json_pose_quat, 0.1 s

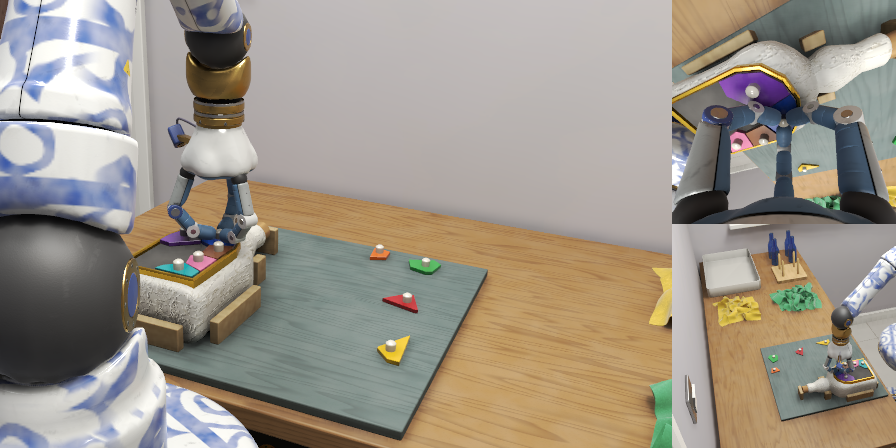R 402 284 92, -1 0 -100, 87 -49 0, 8, tips 0 -12 131, 10 6 131, -10 6 131. Base. Camera -115 -420 456, 67 65 -36, 71 -70 5
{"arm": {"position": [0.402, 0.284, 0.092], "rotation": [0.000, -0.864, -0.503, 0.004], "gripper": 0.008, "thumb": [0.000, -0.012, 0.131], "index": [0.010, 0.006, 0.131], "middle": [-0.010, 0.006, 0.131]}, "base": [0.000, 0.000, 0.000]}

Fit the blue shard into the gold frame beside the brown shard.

{"arm": {"gripper": 0.011, "thumb": [0.000, -0.015, 0.132], "index": [0.011, 0.007, 0.132], "middle": [-0.012, 0.007, 0.132]}}
